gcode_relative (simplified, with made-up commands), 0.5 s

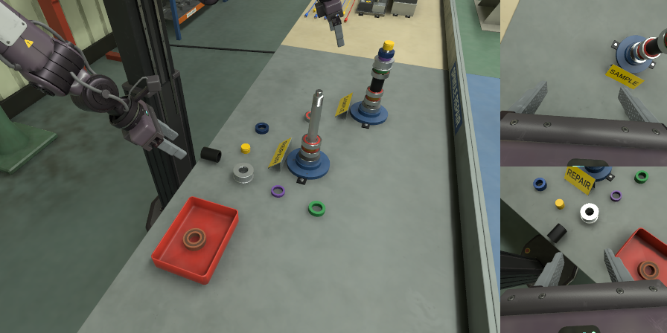R 217 -278 979, 35 47 -81, 80 -60 0, 62. L 380 363 1021, 30 17 -94, 50 -87 0, 110. Base. Camera 648 -691 1477, -35 61 -71, 88 48 -1

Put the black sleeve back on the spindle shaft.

T1 G91 G1 X0.2 Y38.6 Z-30.1 A-13.8 B18.9 C-14.5 S61.8
